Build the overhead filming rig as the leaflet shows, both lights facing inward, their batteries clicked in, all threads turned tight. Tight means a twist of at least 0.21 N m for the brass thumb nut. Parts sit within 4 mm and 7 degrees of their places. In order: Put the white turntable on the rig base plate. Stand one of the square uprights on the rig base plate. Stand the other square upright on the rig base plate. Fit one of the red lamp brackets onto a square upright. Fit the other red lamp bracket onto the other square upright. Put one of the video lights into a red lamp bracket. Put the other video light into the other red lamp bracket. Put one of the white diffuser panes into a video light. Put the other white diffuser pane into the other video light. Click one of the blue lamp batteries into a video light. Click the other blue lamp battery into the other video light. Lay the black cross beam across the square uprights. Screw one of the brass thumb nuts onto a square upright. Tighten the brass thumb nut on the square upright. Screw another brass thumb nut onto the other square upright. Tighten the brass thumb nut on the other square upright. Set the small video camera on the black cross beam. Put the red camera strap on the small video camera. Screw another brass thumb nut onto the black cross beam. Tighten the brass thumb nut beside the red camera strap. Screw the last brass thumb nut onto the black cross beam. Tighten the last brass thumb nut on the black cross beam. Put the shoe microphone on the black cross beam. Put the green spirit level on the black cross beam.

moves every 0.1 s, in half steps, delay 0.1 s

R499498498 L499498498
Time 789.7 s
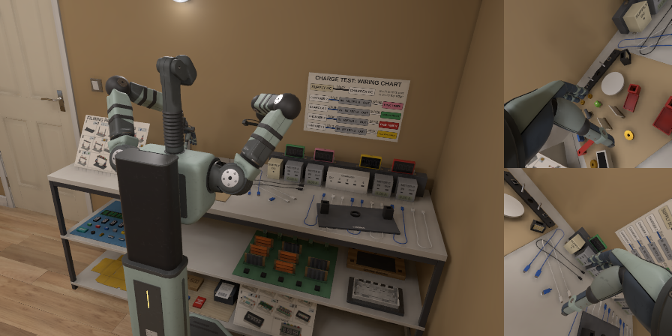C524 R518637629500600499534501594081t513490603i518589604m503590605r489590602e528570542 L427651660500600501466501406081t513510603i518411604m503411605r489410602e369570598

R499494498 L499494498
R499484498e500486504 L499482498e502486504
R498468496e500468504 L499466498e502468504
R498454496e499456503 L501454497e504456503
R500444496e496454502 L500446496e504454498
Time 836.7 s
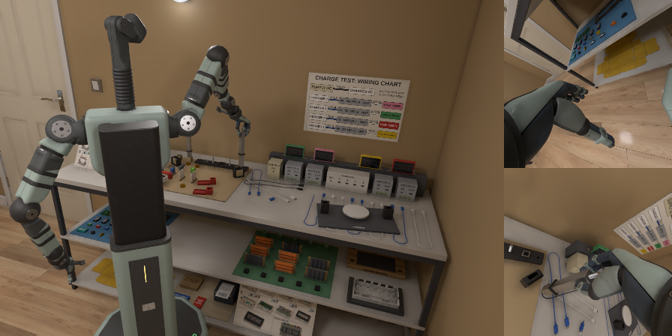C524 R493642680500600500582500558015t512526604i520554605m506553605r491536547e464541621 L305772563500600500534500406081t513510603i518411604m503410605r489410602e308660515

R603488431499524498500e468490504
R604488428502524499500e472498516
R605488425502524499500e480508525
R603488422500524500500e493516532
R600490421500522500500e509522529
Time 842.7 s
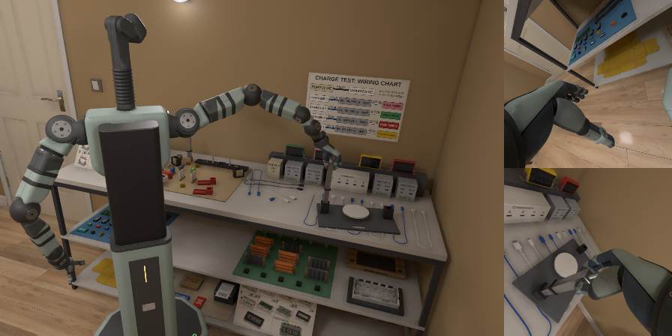C524 R587650603500600501600500491015t512526604i520554605m506553605r491536547e499577617 L305772563500600500534500406081t513510603i518411604m503410605r489410602e308660515

R498506501
hold
hold
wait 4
R497514499
R497530499
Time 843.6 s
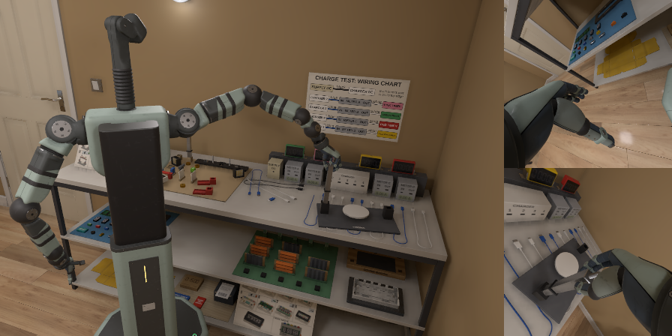C524 R587651603500600501600500491015t512526604i520554605m506553605r491536547e499578617 L305772563500600500534500406081t513510603i518411604m503410605r489410602e308660515

R499542498
R499540498
R497532499
R496528497t501513497m499494498r500501500
R500514500
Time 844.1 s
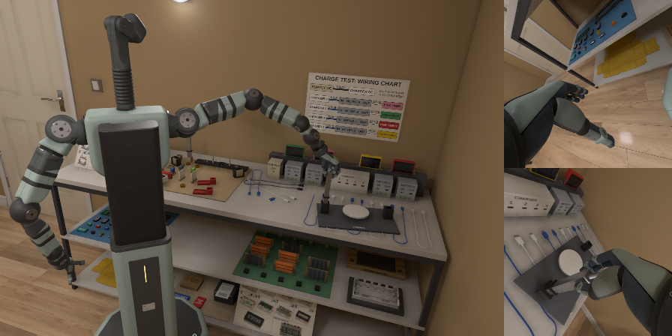C524 R587660603500600501600500491015t513525604i520553605m505553605r491536547e500582617 L305772563500600500534500406081t513510603i518411604m503410605r489410602e308660515

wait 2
R499500498
Rt501510497i500496499m500496498
Rt500504499i500499499m500499499
Rt500499500i500501500m500501500
hold
Rt500499500i500501500m500501500
Ri500501500m500501500
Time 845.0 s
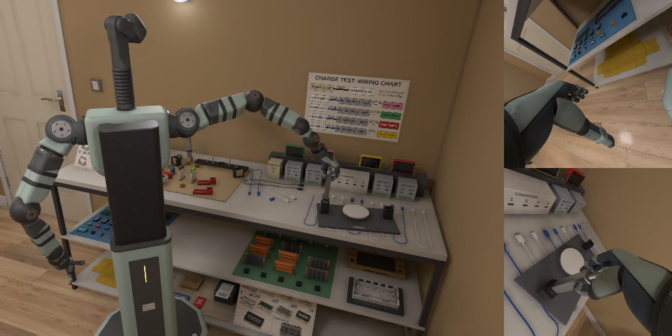C524 R587662603500600501600500491019t513523605i520554605m505554605r491537547e501583616 L305772563500600500534500406081t513510603i518411604m503410605r489410602e308660515

Rt500498500i500503500m500503500
Rt500494500i500506500m500506500r500499502
Ri500505500r500498505
Rt500497500r500498505
Rr500499505
Rr500499504
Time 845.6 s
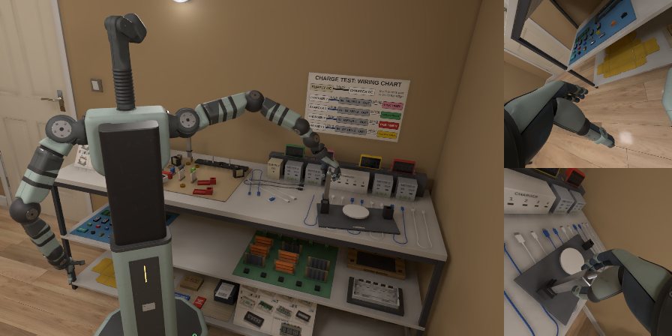C524 R587662603500600501600500491030t513517605i520560605m505560605r492535551e501583617 L305772563500600500534500406081t513510603i518411604m503410605r489410602e308660515

hold
hold
R497478499t500499500i500502500m501502500
R497458499t500498500i500503500m501503500
R497446499
